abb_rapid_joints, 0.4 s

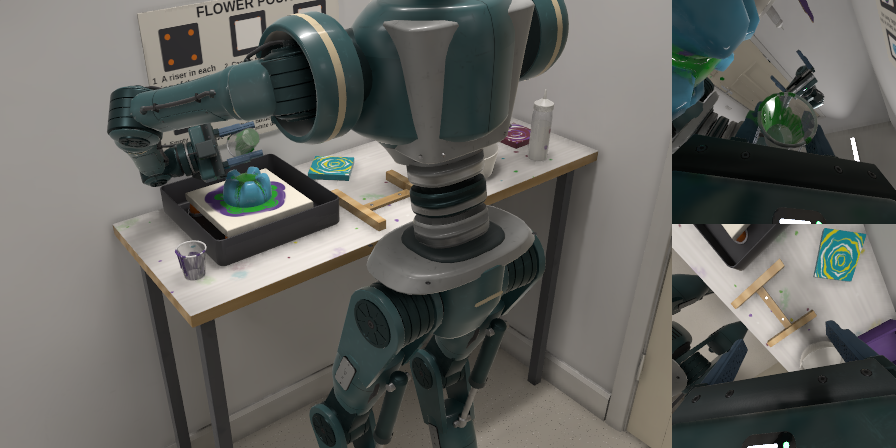R joints 88 54 -89 131 88 -86 11, 341 -164 224, 4 8 -100, 91 -41 0, 110. L joints 72 33 -120 59 18 94 -7, 434 111 183, -38 -91 18, 59 -9 81, 50. Torso joints 459. Base. Camera -763 720 758, 71 -48 -51, -57 -82 -3
T_ROB_R: MoveAbsJ [88.4,54.2,-88.9,131.5,88.1,-85.6,11.5], vmax, fine, tool0;
T_ROB_R: g_MoveTo 109.9;
T_ROB_L: MoveAbsJ [72.3,33.0,-120.3,58.8,18.5,94.1,-6.6], vmax, fine, tool0;
T_ROB_L: g_MoveTo 49.6;
Set_torso [458.8];
Set_base [0.0,0.0,0.0];

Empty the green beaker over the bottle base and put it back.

T_ROB_L: MoveAbsJ [75.1,34.3,-122.3,62.3,14.9,90.1,-16.5], vmax, fine, tool0;
T_ROB_L: g_MoveTo 48.0;
